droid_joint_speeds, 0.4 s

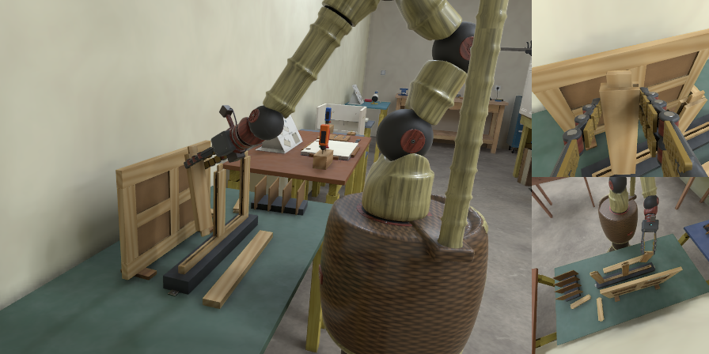R joints -1 -26 64 110 -119 39 -32, 547 -142 345, 67 -54 -51, -63 -78 0, 49. Torso joints 297. Base. Camera 349 959 627, 1 -96 -28, -100 -2 4

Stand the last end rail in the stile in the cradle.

[-0.03, -0.04, 0.61, -0.10, -1.37, 0.57, 0.89, 0.70, -0.012, 0.000, 0.000, 0.000]
